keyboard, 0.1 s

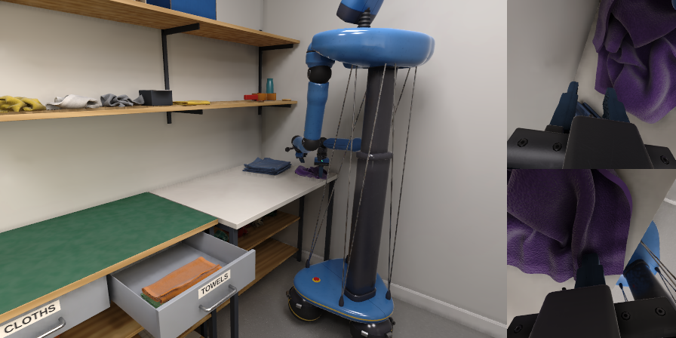R 459 563 1991, 0 100 0, 98 0 -18, 0. L 356 475 2115, 31 67 67, -28 74 -61, 36. Base. Camera 1383, 0 25 97, 100 -1 0

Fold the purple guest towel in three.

-
